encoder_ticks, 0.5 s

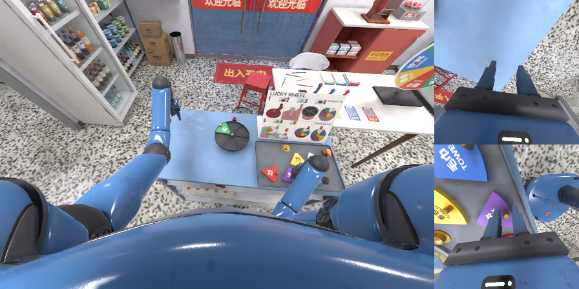R joints 42 -7 114 0 -107 -110, 310 -423 34, 0 0 -100, -93 37 0, 25. L joints 1 40 71 0 -111 12, 652 224 164, 0 0 -100, -23 97 0, 44. Torso joints 750. Base. Camera 97 -2 809, 50 -2 -87, -3 -100 0
2523,1973,3341,2044,829,794,25,2058,2504,2851,2049,789,2189,44,750,0,0,2048

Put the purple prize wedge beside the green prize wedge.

2522,1975,3345,2044,824,794,0,2058,2504,2851,2049,789,2189,44,750,0,0,2048
